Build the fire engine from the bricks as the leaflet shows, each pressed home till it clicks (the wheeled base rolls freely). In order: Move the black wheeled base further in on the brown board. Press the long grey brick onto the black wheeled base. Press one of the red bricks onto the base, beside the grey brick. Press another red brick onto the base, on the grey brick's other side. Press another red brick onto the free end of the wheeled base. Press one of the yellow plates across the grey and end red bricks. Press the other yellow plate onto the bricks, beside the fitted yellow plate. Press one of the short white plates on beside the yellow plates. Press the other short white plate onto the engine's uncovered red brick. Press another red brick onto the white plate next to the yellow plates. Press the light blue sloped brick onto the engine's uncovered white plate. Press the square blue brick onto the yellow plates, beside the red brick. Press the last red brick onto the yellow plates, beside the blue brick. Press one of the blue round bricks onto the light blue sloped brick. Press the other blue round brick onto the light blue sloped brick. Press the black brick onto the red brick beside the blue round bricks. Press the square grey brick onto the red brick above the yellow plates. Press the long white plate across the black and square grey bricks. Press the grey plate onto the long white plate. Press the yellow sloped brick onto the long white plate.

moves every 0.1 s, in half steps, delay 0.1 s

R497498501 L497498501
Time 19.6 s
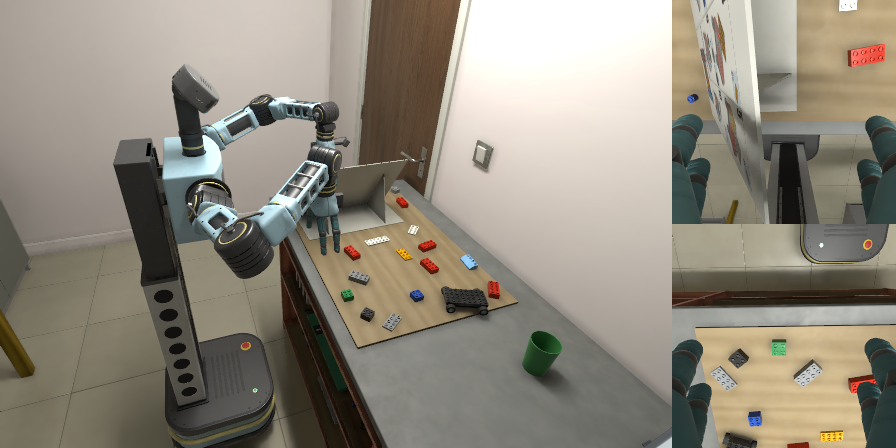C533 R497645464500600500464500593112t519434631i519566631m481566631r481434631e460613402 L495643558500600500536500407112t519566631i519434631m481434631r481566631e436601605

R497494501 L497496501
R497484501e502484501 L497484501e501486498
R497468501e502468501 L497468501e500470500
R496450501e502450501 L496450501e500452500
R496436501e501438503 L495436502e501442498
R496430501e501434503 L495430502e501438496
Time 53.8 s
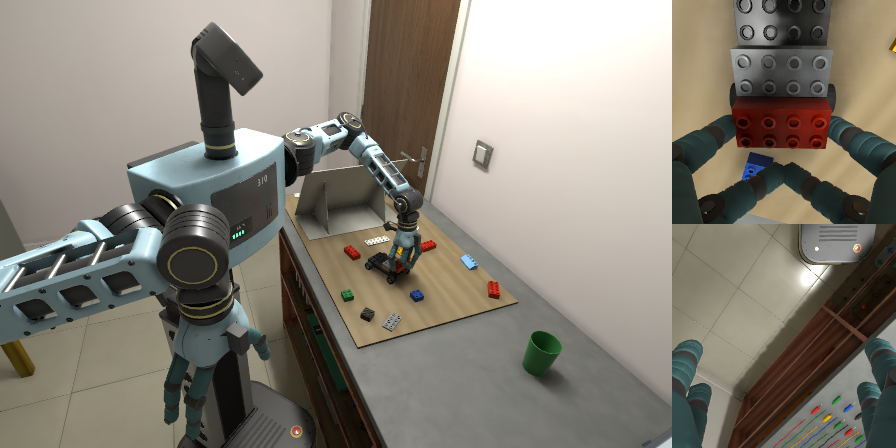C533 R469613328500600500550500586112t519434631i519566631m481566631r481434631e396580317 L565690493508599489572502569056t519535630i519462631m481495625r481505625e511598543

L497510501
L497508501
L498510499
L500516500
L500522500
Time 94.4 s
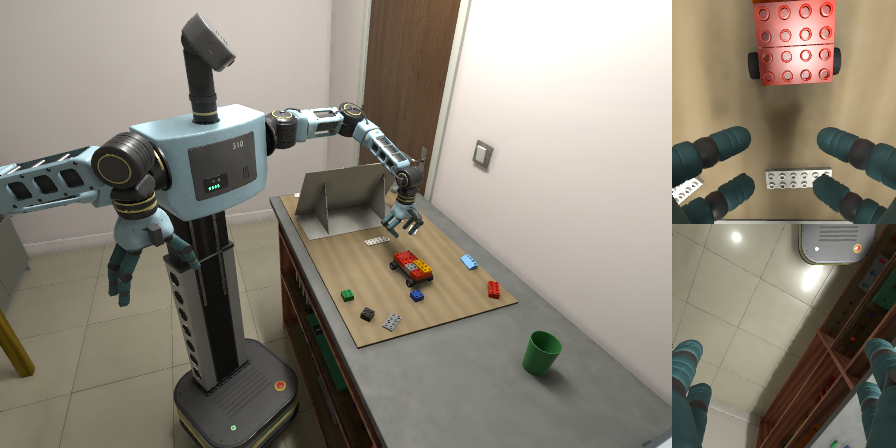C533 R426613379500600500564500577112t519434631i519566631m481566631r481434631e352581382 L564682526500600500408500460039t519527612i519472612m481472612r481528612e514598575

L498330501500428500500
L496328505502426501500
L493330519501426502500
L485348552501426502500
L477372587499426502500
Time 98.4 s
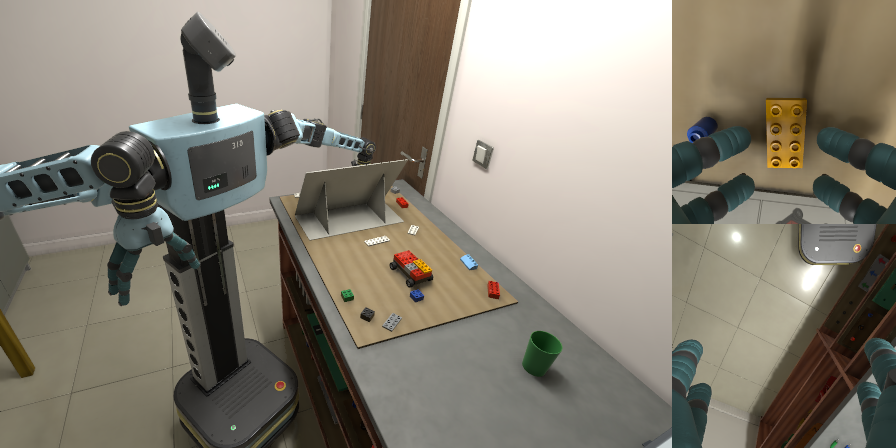C533 R426613379500600500564500577112t519434631i519566631m481566631r481434631e352580382 L537700637500600500585500552039t519527612i519472612m481472612r481528612e482617592

L501550502t500497498i500503498m500503498r500497498
L502540501t500497499i500503498m500503498r500497498
L500524500t500497499i500503499m500503499r500497499
Lt500495499i500503499m500503499r500497499
Lt500495500i500505500m500505500r500495500
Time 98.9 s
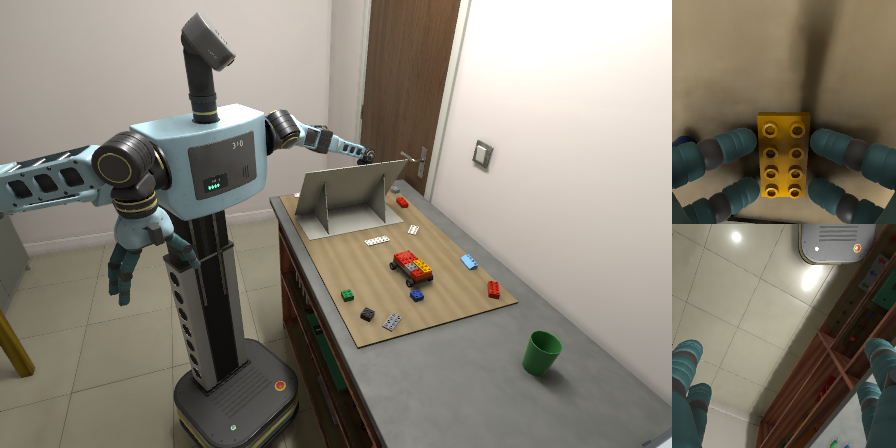C533 R426613379500600500564500577112t519434631i519566631m481566631r481434631e352580382 L537708638500600500586500551030t519523609i519476610m481477609r481523609e488622588

Lt500495500i500505500m500505500r500495500
Lt500499500i500505500m500505500r500495500
Lt500499499i500501499m500501499r500499499
Lt500498498i500503497m500503498r500498498
Lt500497498i500504497m500503497r500497497
Lt500497499m500504498r500496498
hold
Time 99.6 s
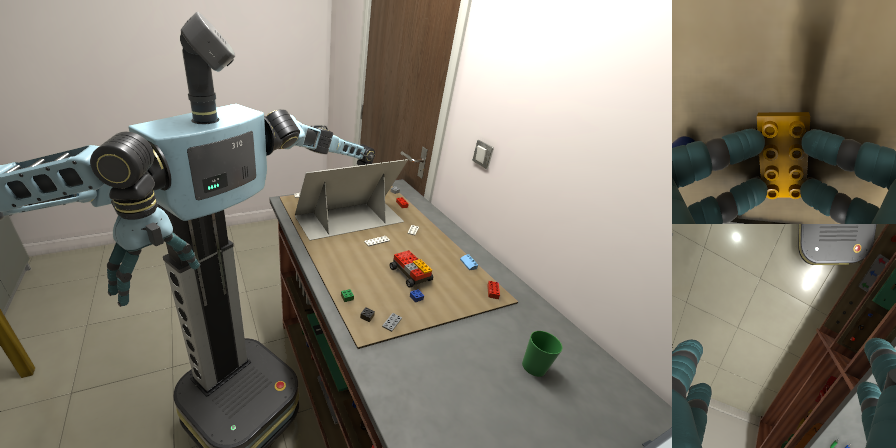C533 R425613379500600500564500577112t519434631i519566631m481566631r481434631e353580382 L537708638500600500586500551020t519518608i519481608m481482608r481518608e488622588

L498496499
L498488499
L498480499
L498472499
L498462499
L498452499500502500500e469478520
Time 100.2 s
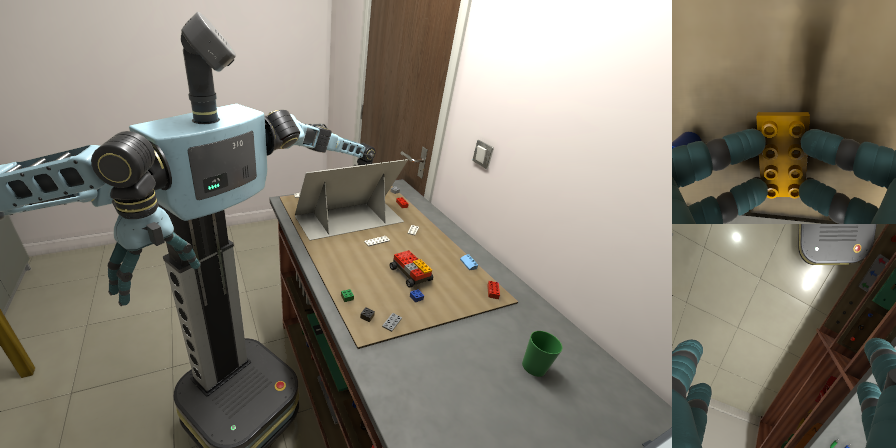C533 R426613379500600500564500577112t519434631i519566631m481566631r481434631e353580382 L537706638500600500586500551020t519518608i519481608m481482608r481518608e486620589

L498432499500510500500e462470524
L498412499500520500500
L498382499500534500500
L498360499500546500500
L499342498500556500500e457434525
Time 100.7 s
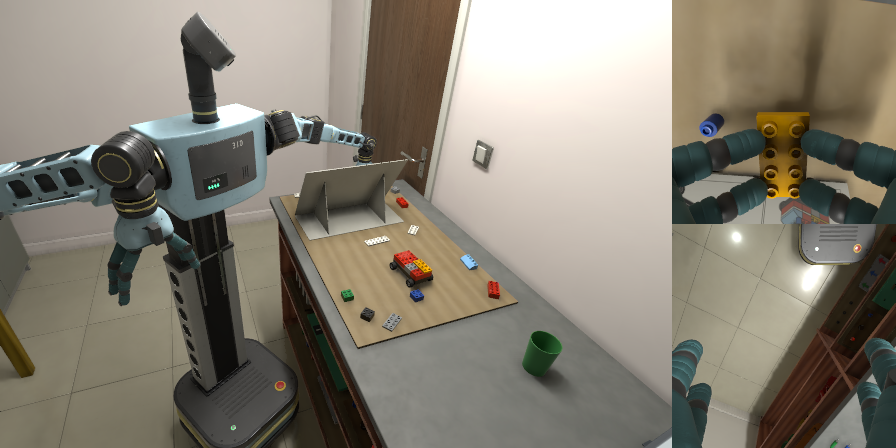C533 R426613379500600500564500577112t519434631i519566631m481566631r481434631e353580382 L537692638500600500590500544020t519518608i519481608m481482608r481518608e479614594

L499334498500560500500e465438519
L499330498500560500500e471440513
L499328496500560500500e487442511
L502332486500560500500
L505340466499560502500
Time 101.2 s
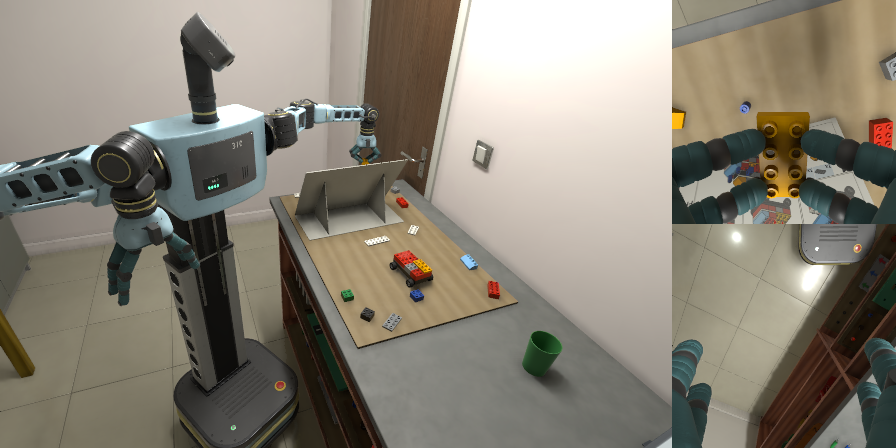C533 R425613379500600500564500577112t519434631i519566631m481566631r481434631e353580382 L537664638500600501599500512020t519518608i519481608m481482608r481518608e471601598

L514366429499560502500
L522398394499560502500e493474502
L531436363498560501500e494492500
L534466345498560501500e500496500
L536486338498560501500e509494498
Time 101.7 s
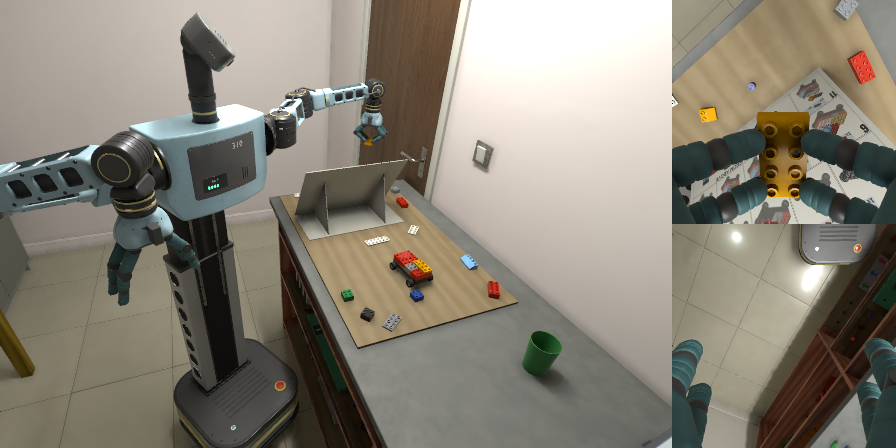C533 R425613379500600500564500577112t519434631i519566631m481566631r481434631e353580382 L541636624500600501595500468020t519518608i519481608m481482608r481518608e469593599

L537498334498560501500e520494497
L537502334498560499500e535498495
L537502332496560499500e546500492
L537500332496560499500e557506489
L536500331498560501500
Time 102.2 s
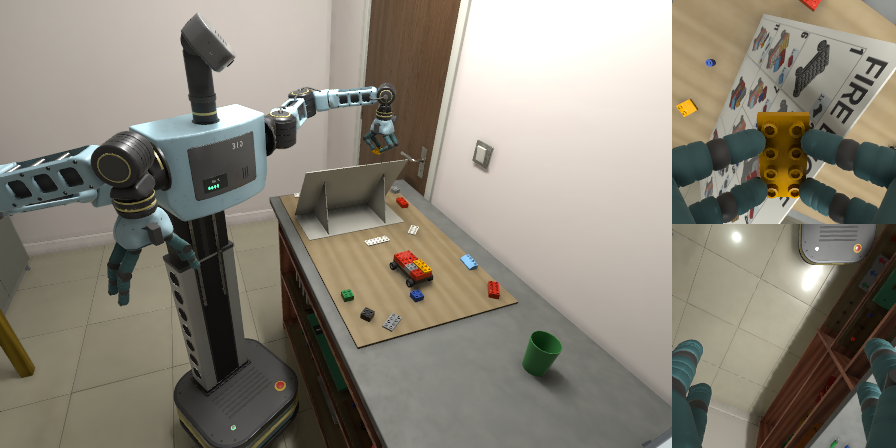C533 R426613379500600500564500577112t519434631i519566631m481566631r481434631e353580382 L547635596500600502578501437020t519518608i519481608m481482608r481518608e473592598

L536500331498560501500
L538500332498560501500
L537500332496558499500
L538500332496558499500
L537500334498560499500
